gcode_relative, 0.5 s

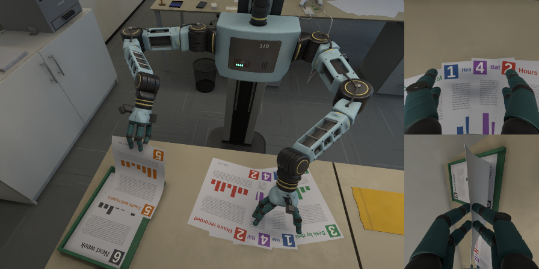R 552 -361 183, 69 -7 -72, -72 7 -69, 0, tips 18 -6 133, 19 8 133, -19 9 133, -19 -5 133. L 684 144 66, 51 -1 -86, 1 -100 2, 112, tips 19 67 131, 19 -67 131, -19 -67 130, -19 67 131. Base. Camera 954 -35 790, -62 -14 -77, -20 98 -2

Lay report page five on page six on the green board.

T1 G91 G1 X27.0 Y-12.4 Z-93.4 A0.0 B-3.0 C-0.2 S0.2
